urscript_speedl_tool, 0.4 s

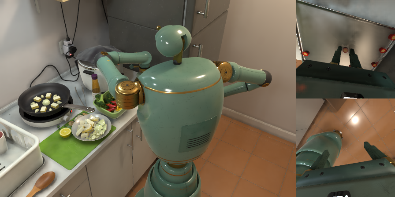R 392 1158 1252, 0 100 0, 91 0 41, 110. L -8 986 1382, 0 100 0, 55 0 83, 26. Base. Camera 1869, 1 61 79, 100 -1 0

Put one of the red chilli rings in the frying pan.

speedl(in_tool([0.000, 0.000, 0.000, 0.00, 0.00, 0.00]), a=5) # right
rq_move(0) # right
speedl(in_tool([0.000, 0.000, 0.010, 0.00, 0.00, 0.00]), a=5) # left
rq_move(196) # left
set_base([0.000, 0.000, 0.000])
